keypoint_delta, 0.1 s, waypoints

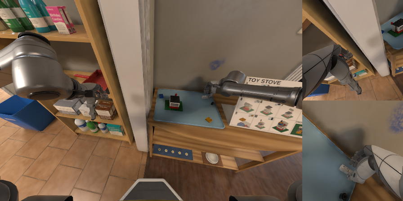R 438 518 581, 0 100 0, -4 0 100, 29, tips 15 28 134, 25 73 135, 7 73 135, -11 43 72. L -225 333 296, 0 100 0, 0 0 -100, 104, tips 9 10 133, 25 -112 135, 6 -113 135, -11 -113 131. Base. Camera 563, 0 71 70, 100 0 0

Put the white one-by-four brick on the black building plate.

R499513500501500505500500496t500500500i500500499m500499500r500500500 L499500500500500500500500500 B500500500
